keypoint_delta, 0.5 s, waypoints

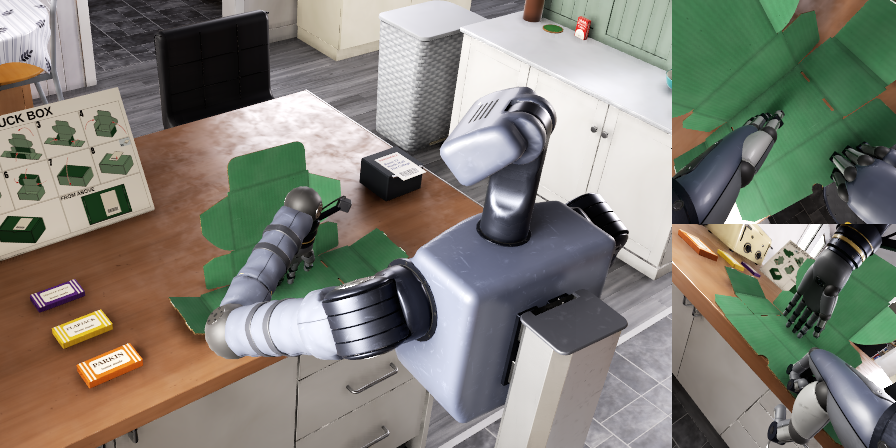R 100 1203 1371, -23 97 9, -80 -24 54, 9, tips 16 19 106, 21 42 63, 6 44 74, -10 40 66, -21 39 59. L 11 1144 1382, 30 85 -44, 48 -53 -70, 32, tips 55 -104 74, 27 -143 96, 5 -159 94, -18 -145 97, -40 -123 85. Base. Camera 2129, 3 57 82, 100 -6 0

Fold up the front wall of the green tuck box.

R496501499497498503505500499t501500500i500500501m500500500r500500500l500500500 L503512493499497502516484478t501500500i500499499m500522522r500499499l500501500 B500500501
